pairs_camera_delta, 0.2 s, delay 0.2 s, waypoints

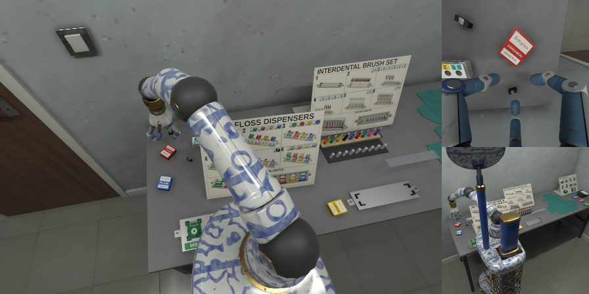R -229 -54 920, 0 54 84, -91 -35 23, 58, tips 0 -38 140, 31 18 139, -32 19 140. Base. Head -10 57. Camera 798, 0 -55 -83

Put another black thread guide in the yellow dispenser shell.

position x=-5 y=-21 z=+29 rotation rx=-0.2 ry=-10.0 rz=-15.3 grip=-19 thumb thumb_x=+0 thumb_y=+10 thumb_z=-8 index index_x=-8 index_y=-5 index_z=-6 middle middle_x=+9 middle_y=-5 middle_z=-7 | base forward=+0 left=+0 turn_left=+0.0
